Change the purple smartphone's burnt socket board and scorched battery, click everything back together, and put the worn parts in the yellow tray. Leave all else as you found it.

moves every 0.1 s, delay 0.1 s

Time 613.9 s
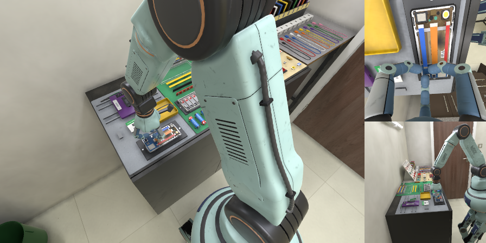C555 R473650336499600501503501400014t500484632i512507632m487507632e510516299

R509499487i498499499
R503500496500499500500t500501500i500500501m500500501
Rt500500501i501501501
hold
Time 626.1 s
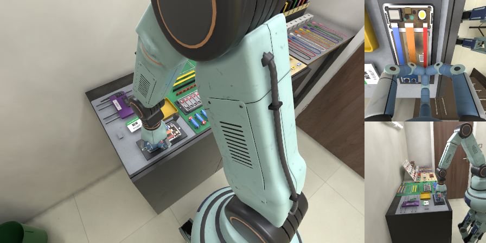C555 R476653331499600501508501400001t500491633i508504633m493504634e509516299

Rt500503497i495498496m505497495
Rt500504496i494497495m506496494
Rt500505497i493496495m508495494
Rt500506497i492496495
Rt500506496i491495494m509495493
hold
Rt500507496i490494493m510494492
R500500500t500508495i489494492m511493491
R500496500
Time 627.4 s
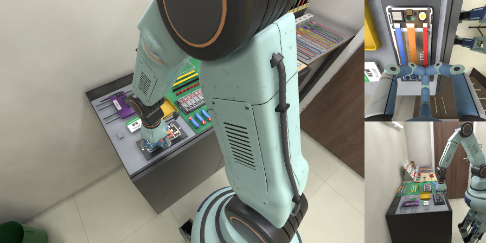C555 R476650331499600501508501400001t500491633i508504633m493504634e511515297

hold
hold
R487495496500510500500
R475492491500521499500
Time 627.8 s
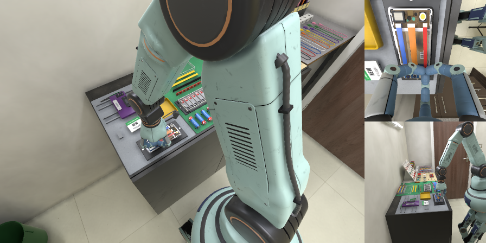C555 R474649330499600501502501400001t500491633i508504633m493504634e511515296

R469494489500525499500
R467497489499526499500
R468500489499527499500
R468503489500527500500
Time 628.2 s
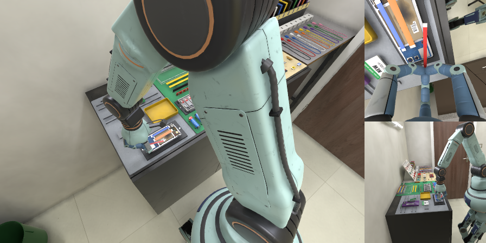C555 R460647325502600500463501407001t500491633i508504633m493504634e504517295

R468511489501526500500
R470519489500524499500
R476522491500520500500
R484520494500514500500
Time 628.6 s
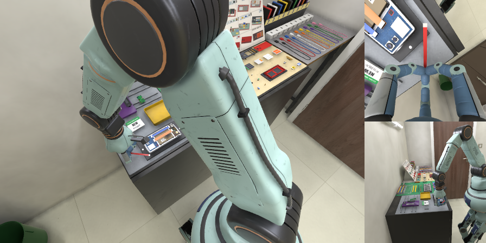C555 R448654321503600500433502426001t500491633i508504633m493504634e494523296

R492511497500507500500
hold
R500500500
hold
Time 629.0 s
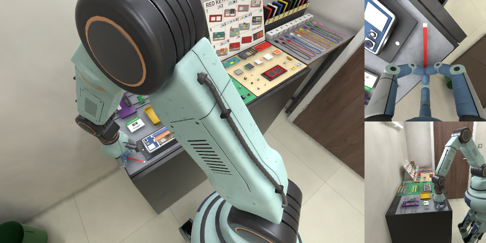C555 R445657320503600500429502430001t500491633i508504633m493504634e491525297

hold
R501502500
R501504500
R501505500
R500505500
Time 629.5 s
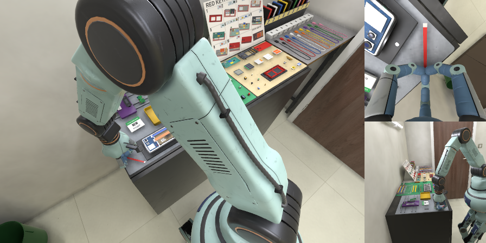C555 R446658320502600500429502430001t500491633i508504633m493504634e490526297

R500503500
hold
hold
R500501500
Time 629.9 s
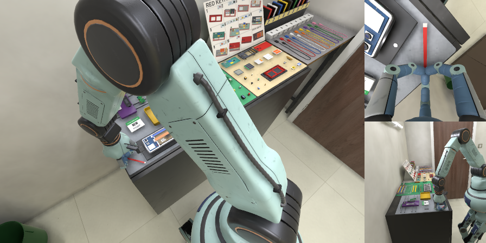C555 R446659320502600500429502430001t500491633i508504633m493504634e490526297

Rt500507495i490495493m510494492
Rt500502499i497498498m504498498
R500502500t500499500i501501500m499501500
Rt500497500i503502500m497502500
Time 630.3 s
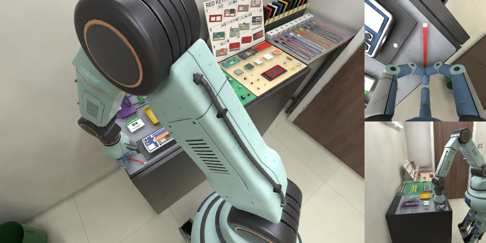C555 R446659320502600500429502430001t500491633i508504633m493504634e490526297

Rt500494500i505503500m495503500
Rt500489500i509505500m491505500
Rt500493500i506504500m490505500
Rm491505500
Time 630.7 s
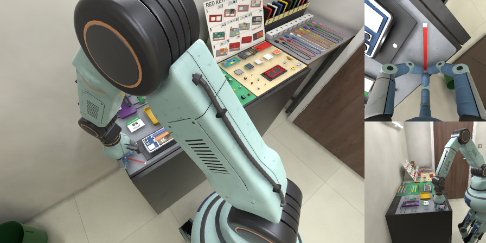C555 R446660320502600500429502430018t500482633i515508633m486508633e489526297

R500500500
hold
Rt500501500
hold
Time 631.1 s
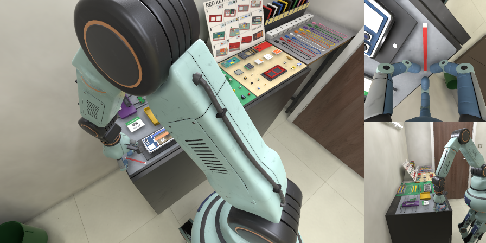C555 R446660320502600500429502430022t500482633i516509633m482510632e490526297

Rm501500500
Rm501499500
Rm502499500
Rm503498500
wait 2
R500494500
R501488501500499501500
R506484505500494501500
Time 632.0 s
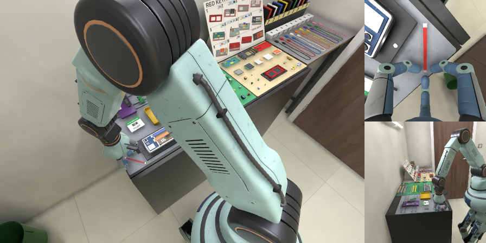C555 R446658320502600500429501430020t500482633i516509633m484509632e491525297

R512482510500488500500i499499499
R519487515499481500500t500502498i496498497m503498498
R524494519499475500500t500502500i497498500m502499501
R525497522499473501500t500503498i496498498m504498498
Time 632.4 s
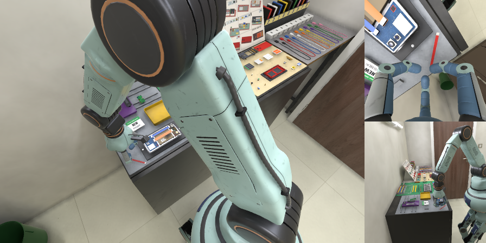C555 R452652325501600499446500416017t500483632i514508631m486508632e498521298

R525497522499473501500t500506497i493496496m507496496
R526496521500473500500t500501499i499499499m502499499
R526496521500473500500t500498502i502501502m498501502
R523498519500476500500
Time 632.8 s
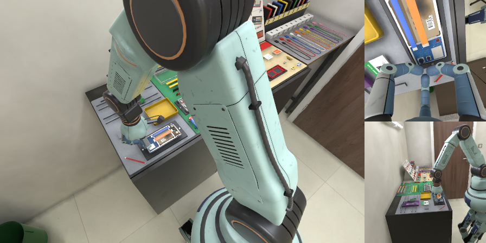C555 R464650335501600499484499401008t500487630i510506630m490506630e505519301

R519498516500481501500
R510499509500489500500
hold
R500500500
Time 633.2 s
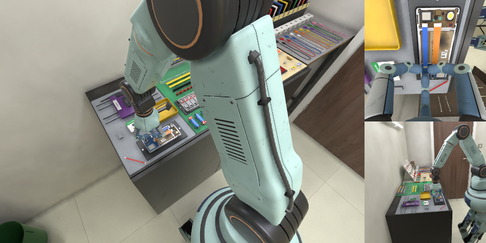C555 R470650340500600499508499400014t500484633i513507632m487507632e507519302

R500499500500500500500
hold
hold
R500508500
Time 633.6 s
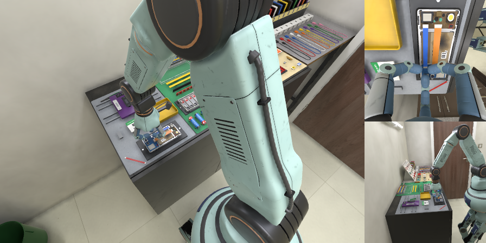C555 R470650340501600499508499400014t500484633i513507632m487507632e507519302

R500514499
R500510500
R500503500
hold
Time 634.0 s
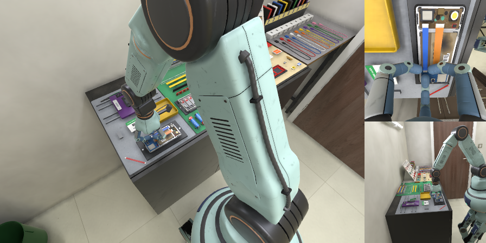C555 R470653340501600499508499400014t500485632i513507632m487507632e506520304

Ri501501501
Rt500505501i497498501m504498501
hold
Rt500505500i496498500m504498500
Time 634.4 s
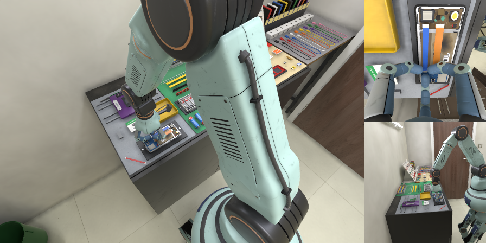C555 R470653340501600499508499400008t500488633i511506633m489506633e506520304

Rt500499500i500500499m505497500
Ri501500500m505497500
Rm505497500
Rt500502499i497499499m502499497
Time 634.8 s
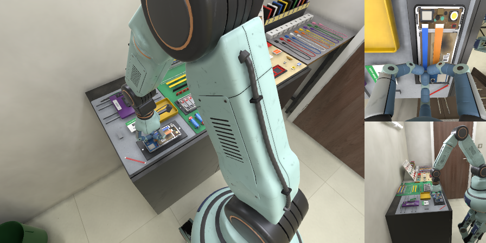C555 R470653340501600499508499400006t500488633i512506632m493504634e506520304

Rt500505497i494497496m505497494
Rt500508496i491495494m508495492
Ri491495494
Rt500506496
hold
hold
Rt500503498i495497497m505497496
Rt500500501i499500500m501500500
Rt500498500i502501500m498501500
Rt500495500i504502500m496502500
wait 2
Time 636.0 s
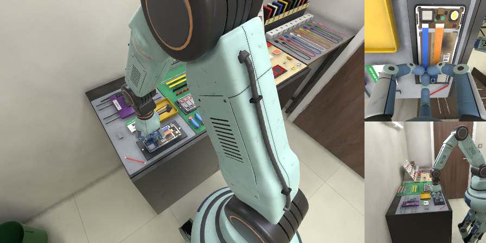C555 R470653340501600499508499400009t500487632i512508631m491506633e506520304

Rm498501500
Ri502501500
Ri502501501
R500499499m499501501
R501499499i502501501
R501501500i500500501m498502500
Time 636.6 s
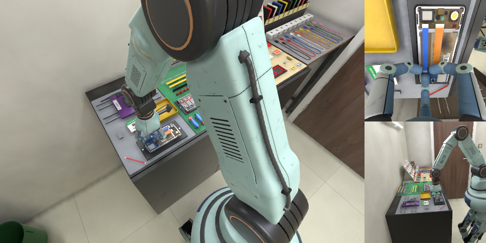C555 R470653340501600499508499400014t500485632i515509632m488507633e506520304

R500502500i498499500m498501500
hold
Rt500504500i496497500m504497500
Ri497498501
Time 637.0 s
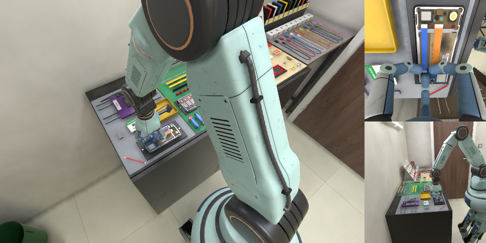C555 R470653340501600499508499400013t500485632i513508632m488507632e506520304

Rt500499500i497498501
Ri497498501m504497500
Ri497498501m504498500
Ri496498501m504498500
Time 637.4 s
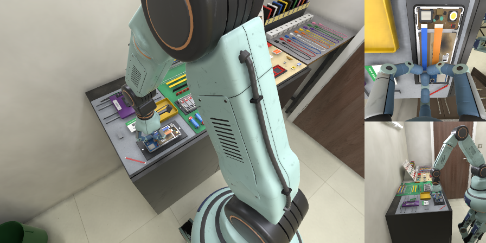C555 R471653340501600499508499400007t500485632i510505632m492504633e506520304

Ri500501500m501500499
Rt500503499i497499498m504498497
Rt500506497i494497495m508497494
Rt500507496i491495494m510495492
hold
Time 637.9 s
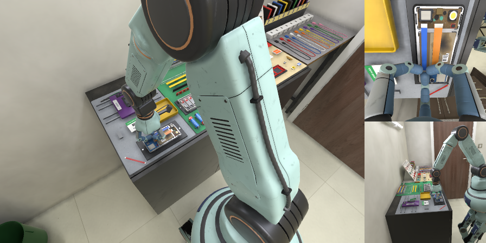C555 R471653340501600499508499400005t500487632i510505632m492504633e506520304

hold
Rt500504497i493496495m508496494
Rt500501499i497499498m503499497
Rt500498500i502502500m496503499
Rt500497501i504503501m494504500
hold
Rt500497502i505502502
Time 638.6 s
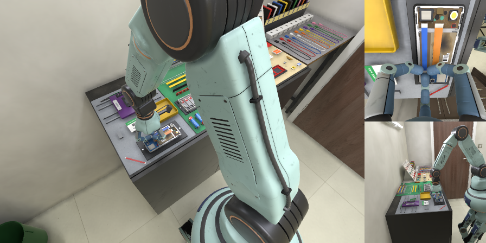C555 R470653340501600499508499400011t500486632i511507631m488506632e506520304

R500500500i504502502
R500499501t500497501m498502501
R499500501m499501501
Ri502501501
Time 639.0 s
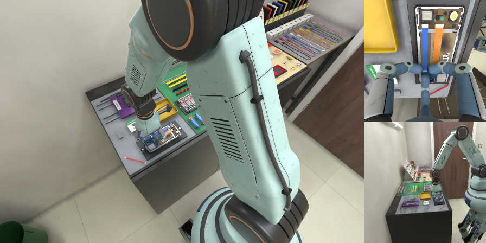C555 R470653340501600499508499400016t500483633i514508633m486508633e506520304

R500502500t500501500
hold
Rt500506500i497498501m504497500
Rt500501500i496498501
Rt500500499i496498500m505497500
Ri496497500m505498500
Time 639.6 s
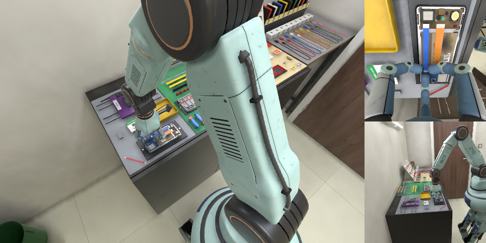C555 R470653340501600499508499400011t500484634i512507633m490505633e506520304

Ri499500500m505498500
Ri500501500m505497499
Rt500504498i497499498m503498497
Rt500506497i493496496m506496494
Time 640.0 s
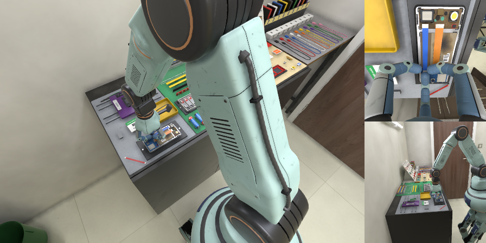C555 R470653340501600499508499400009t500484633i512507632m493504634e506520304

Rt500508496i490494494m508495492
Ri491494494
hold
hold
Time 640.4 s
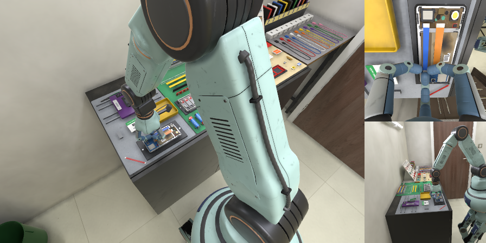C555 R470653340501600499508499400008t500484633i511507632m493504633e506520304

hold
hold
hold
hold
Rm509495492
hold
Ri492493494
Rt500507496
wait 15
Ri493492494
hold
hold
hold
hold
Rm510496492
hold
hold
hold
hold
hold
hold
hold
hold
hold
hold
hold
hold
R501497500
R501493500
R501491500t500508495i492496494m508495493
R501491500t500504498i493498496m506496496
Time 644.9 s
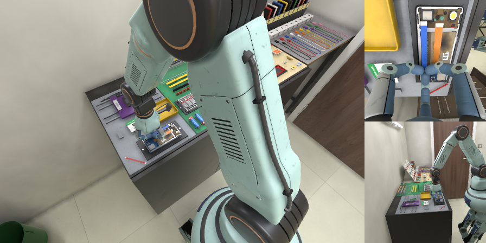C555 R470651340501600499508499400003t500488631i510503631m495503631e507519303

R500495500t500503498i494499497m504497497
hold
hold
hold
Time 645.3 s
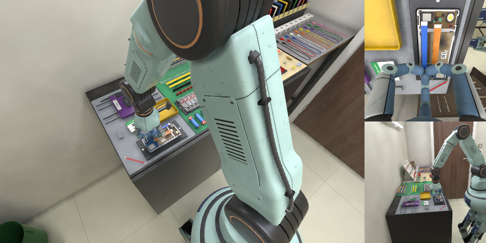C555 R470650340501600499508499400003t500488631i509505632m494503632e507518302

R488495495500510500500
R475492490500521500500
R468494486500526500500
R466498486500528500500t500504497i494496495m506496495
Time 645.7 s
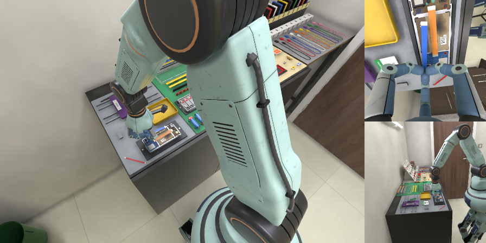C555 R461647336500600499483499402003t500488631i509505632m494503632e504519300

R464500486500530500500t500505497i493495495m507496495
R465502485500530500500
R466508485500528500500
R470515487500525500500
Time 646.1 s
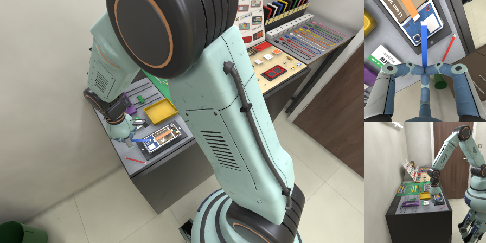C555 R446649330500600499442499419003t500488632i509504632m494503632e496523299

R479521492500518500500i493496494
R489524496500509501500
R496516498500503501500t500503497i495497496m505497496
hold
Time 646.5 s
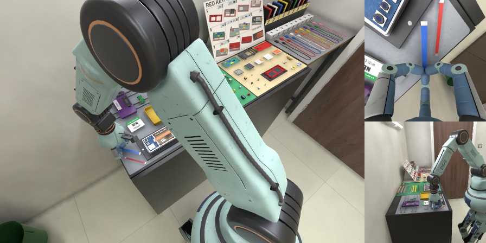C555 R440657327500600499429499430003t500488632i509504632m494503632e489528300

Rt500503498
hold
R501501501
R501504500501500502500
